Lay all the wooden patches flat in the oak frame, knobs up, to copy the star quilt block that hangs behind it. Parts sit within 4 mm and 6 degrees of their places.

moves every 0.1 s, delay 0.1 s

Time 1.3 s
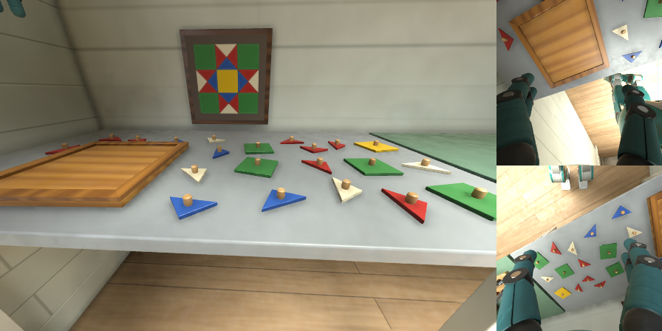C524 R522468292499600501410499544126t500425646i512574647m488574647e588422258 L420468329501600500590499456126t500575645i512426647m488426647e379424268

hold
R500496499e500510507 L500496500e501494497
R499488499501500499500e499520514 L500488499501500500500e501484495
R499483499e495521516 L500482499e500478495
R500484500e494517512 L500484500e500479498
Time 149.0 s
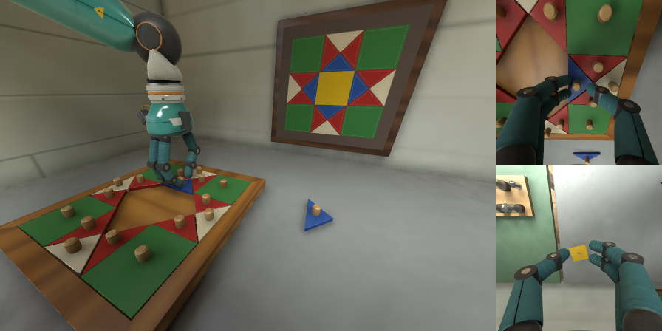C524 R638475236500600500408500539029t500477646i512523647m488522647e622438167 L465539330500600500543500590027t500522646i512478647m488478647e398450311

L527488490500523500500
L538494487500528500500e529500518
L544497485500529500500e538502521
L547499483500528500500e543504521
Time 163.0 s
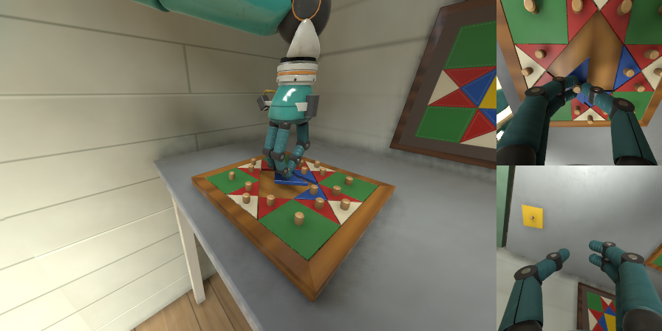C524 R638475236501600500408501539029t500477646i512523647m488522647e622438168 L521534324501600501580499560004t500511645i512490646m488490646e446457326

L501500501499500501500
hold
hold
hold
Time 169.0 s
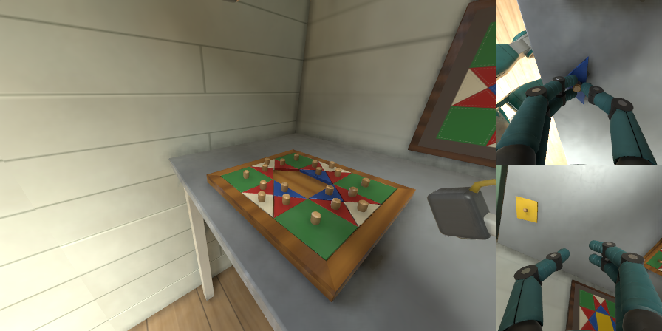C524 R638475237501600500408500539029t500477646i512523647m488522647e622438167 L540545253500600500589500545005t500512646i512490647m488489647e495465310

L500491500i500502499
L500481502500501500500m500503499
L499476508500508500500t500496499i500503499
L497475516500515500500
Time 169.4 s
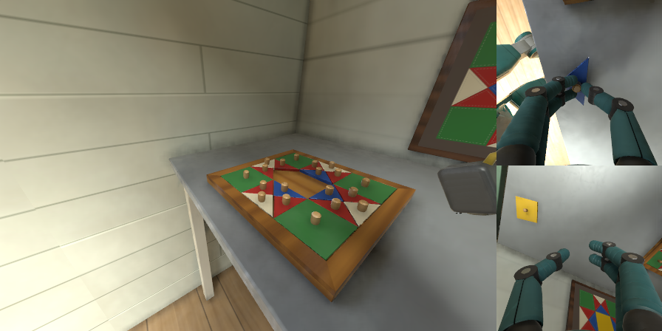C524 R638475237500600500408500539029t500477646i512523647m488522647e622438167 L540538255500600500592500540004t500511646i512490647m488489647e493461311

L494478526500518500500
L493482535500518500500
L492490542500518500500
L491497545500519500500
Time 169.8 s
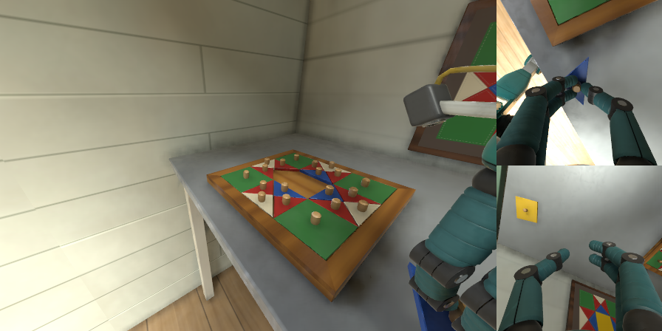C524 R638475237500600500408500539029t500477646i512523647m488522647e622438167 L538531269500600500599500515004t500511646i512490647m488489647e482456318

L491500547500519500500
L491500546501518501500
L491500547501518501500
L490501546500519500500e472498508
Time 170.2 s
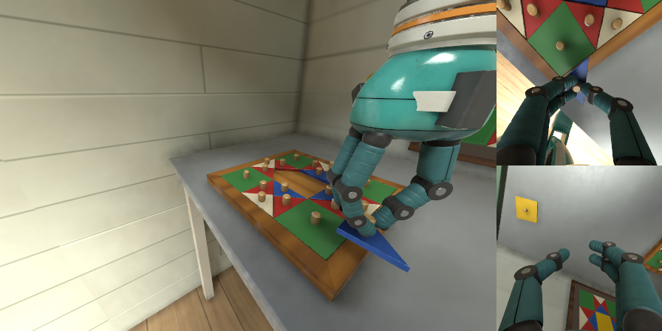C524 R638475237500600500408500539029t500477646i512523647m488522647e622438167 L534531289500600500599500487004t500511646i512490647m488489647e468456324

L490500548500519500500
L491500547501519500500
L491500546501519500500
L491500546500518500500
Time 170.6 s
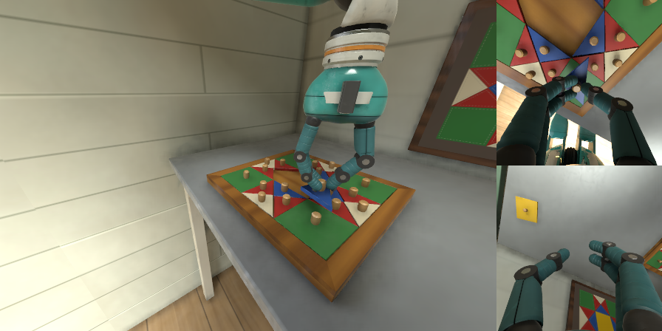C524 R638475237500600500408500539029t500477646i512523647m488522647e622438167 L530531310500600500591500459004t500511646i512490647m488489647e457456326

L491499547500518500500
L491500547501519500500
L492502544501519500500
L492505540500519500500
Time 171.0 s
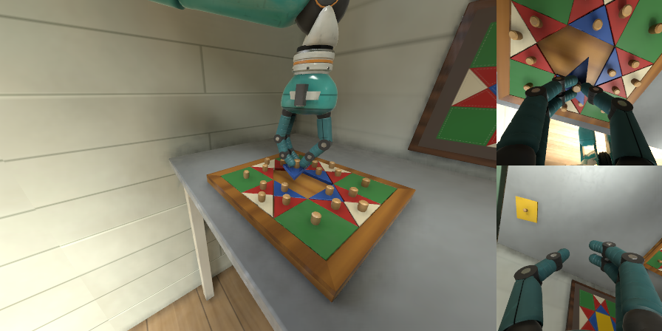C524 R638475237501600500408500539029t500477646i512523647m488522647e622438167 L526531330500600500577500436004t500511646i512490647m488489647e452458327

L493508535500519500500
L495509528501517500500
L498506516501511500500
hold
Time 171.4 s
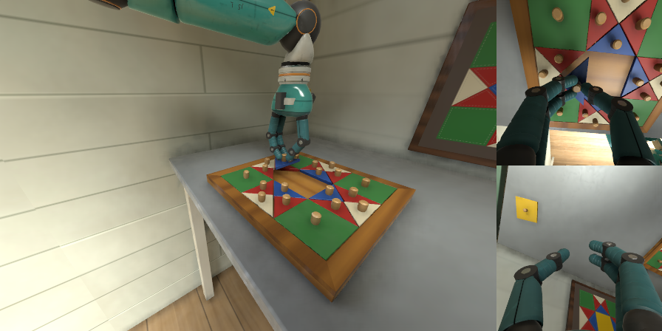C524 R638475237501600500408501539029t500477646i512523647m488522647e622438167 L523534342500600500560500420004t500510646i512490647m488489647e451461327

hold
hold
L501508499500499500500
L501516498500498500500
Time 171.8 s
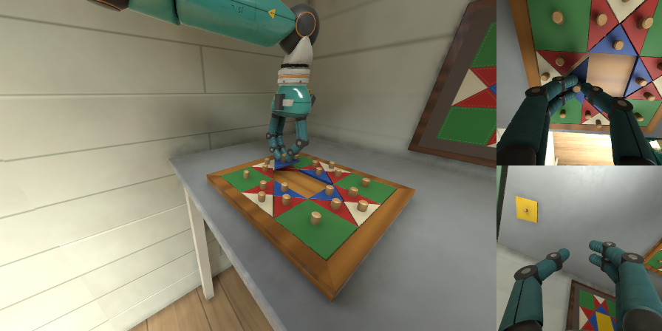C524 R638475237501600500408500539029t500477646i512523647m488522647e622438167 L524535342500600500560500420004t500510646i512490647m488489647e451462327

L501517498
L500513499
L499509501
L499505503
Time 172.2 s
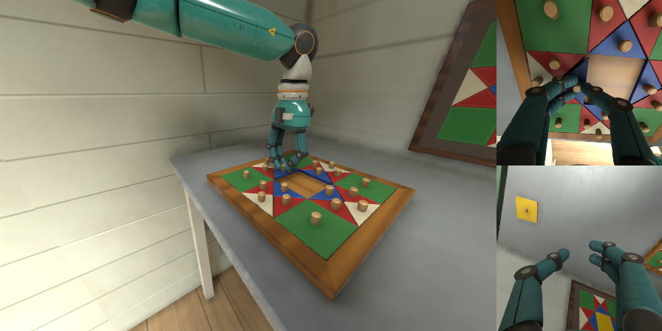C524 R638475237500600500408500539029t500477646i512523647m488522647e622438167 L524541342500600500561500421004t500510646i512490647m488489647e452465327

hold
hold
hold
R514508490500502500500 Lt500498499i500502499m500501499
R528517480500505500500 Lt500501500i500501500m500501500
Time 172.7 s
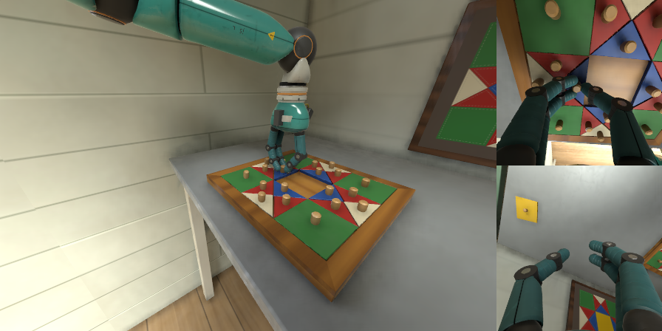C524 R639475236500600500408500539029t500477646i512523647m488522647e621438166 L524542342500600500561500421004t500511646i512490647m488489647e452465327

R536526473500506500500 L500499500t500502500i500498500m500498500
R538532471500505500500 Lt500503500i500497500m500497500
R539537470500505500500 L500499500t500503500i500495500m500496500
R539540471500505500500 L500497500t500508500i500492500m500492500
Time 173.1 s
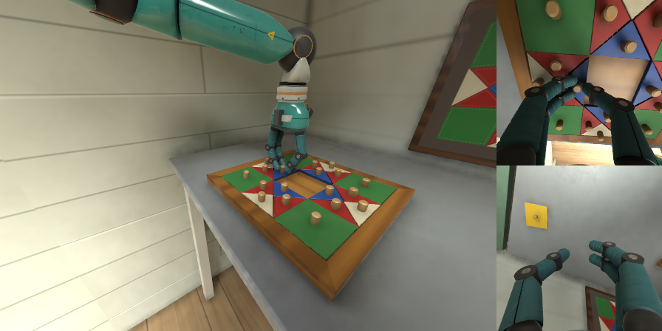C524 R655488225500600500412500547029t500477646i512523647m488522647e617436160 L524542342500600500561500421009t500513646i512488647m488487647e452465327

R538544472500505499500 L500487500t500510500i500490500m500491500
R536547473500506499500 L499477500e497485500
R534549474500506499500 L491469499e489480500
R532550476500505499500 L481464497e478477499
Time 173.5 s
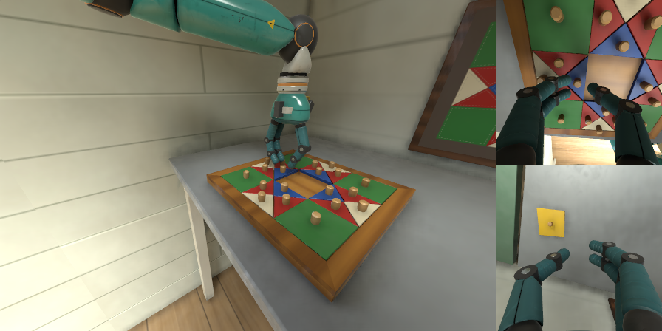C524 R671507213500600500416500554029t500477646i512523647m488522647e619438162 L523535342500600500561500421027t500523646i512478647m488479647e449459327

R529549479500505499500 L474457496
R527547481500505500500 L469451495
R523541483500506500500 L465449494
R518533486500505499500 L463449494
